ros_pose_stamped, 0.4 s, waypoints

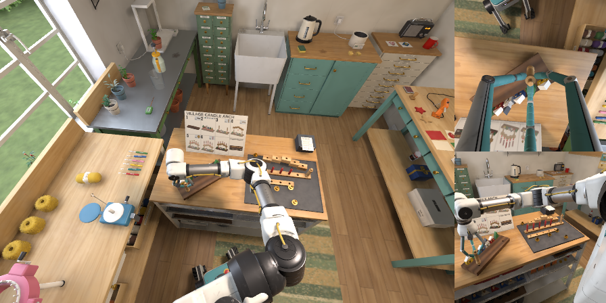R 574 4 132, 0 0 -100, 81 59 0, 19, tips 0 -16 199, 14 8 199, -14 8 199. Base. Camera 55 -21 1175, 51 -23 -83, -40 -91 1
pose: {position: {x: 0.5740, y: 0.0045, z: 0.1322}, orientation: {x: -0.451, y: -0.892, z: 0.001, w: 0.001}}
gripper: {position: 0.0194}
thumb: {thumb_x: 0.0000, thumb_y: -0.0155, thumb_z: 0.1990}
index: {index_x: 0.0142, index_y: 0.0082, index_z: 0.1985}
middle: {middle_x: -0.0141, middle_y: 0.0084, middle_z: 0.1993}
base: {forward: 0.0000, left: 0.0000, turn_left: 0.000}

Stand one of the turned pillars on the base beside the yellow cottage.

pose: {position: {x: 0.5733, y: 0.0046, z: 0.1241}, orientation: {x: -0.451, y: -0.892, z: 0.005, w: -0.021}}
gripper: {position: 0.0048}
thumb: {thumb_x: 0.0000, thumb_y: -0.0091, thumb_z: 0.1970}
index: {index_x: 0.0058, index_y: 0.0034, index_z: 0.1953}
middle: {middle_x: -0.0055, middle_y: 0.0031, middle_z: 0.1964}
base: {forward: 0.0001, left: 0.0001, turn_left: 0.000}
